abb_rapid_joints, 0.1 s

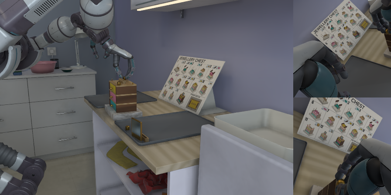R joints 167 7 -118 118 79 -67 114, 618 152 184, 3 -3 -100, 100 -3 4, 6, tips 21 44 153, 33 72 154, 8 70 154. L joints 149 101 -86 137 91 -75 24, 500 412 270, 5 -1 -100, -97 23 -5, 28, tips 22 -34 153, 34 -83 155, 9 -82 154. Torso joints 289. Base. Camera 529 -1208 388, 15 96 -23, 99 -15 0
T_ROB_R: MoveAbsJ [166.6,6.6,-118.4,118.1,78.8,-66.7,113.9], vmax, fine, tool0;
T_ROB_R: g_MoveTo 6.4;
T_ROB_R: Set_thumb [21.1,44.5,152.6];
T_ROB_R: Set_index [33.2,72.4,154.3];
T_ROB_R: Set_middle [8.1,70.2,153.7];
T_ROB_L: MoveAbsJ [149.0,101.5,-86.1,136.8,90.6,-74.8,24.1], vmax, fine, tool0;
T_ROB_L: g_MoveTo 28.3;
T_ROB_L: Set_thumb [21.6,-33.7,152.8];
T_ROB_L: Set_index [34.1,-82.6,155.0];
T_ROB_L: Set_middle [8.7,-82.1,154.5];
Set_torso [289.4];
Set_base [0.0,0.0,0.0];

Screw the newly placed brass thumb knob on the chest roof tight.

T_ROB_R: MoveAbsJ [161.9,1.4,-114.1,110.4,89.3,-85.2,130.2], vmax, fine, tool0;
T_ROB_R: g_MoveTo 0.0;
T_ROB_R: Set_thumb [23.5,57.7,148.4];
T_ROB_R: Set_index [31.5,63.9,151.4];
T_ROB_R: Set_middle [9.1,67.2,152.8];
T_ROB_L: MoveAbsJ [149.0,101.4,-86.2,136.8,90.5,-74.6,24.2], vmax, fine, tool0;
T_ROB_L: g_MoveTo 28.4;
T_ROB_L: Set_thumb [21.7,-33.5,152.9];
T_ROB_L: Set_index [34.0,-82.7,155.0];
T_ROB_L: Set_middle [8.7,-82.0,154.5];
Set_base [0.1,-0.1,0.0];
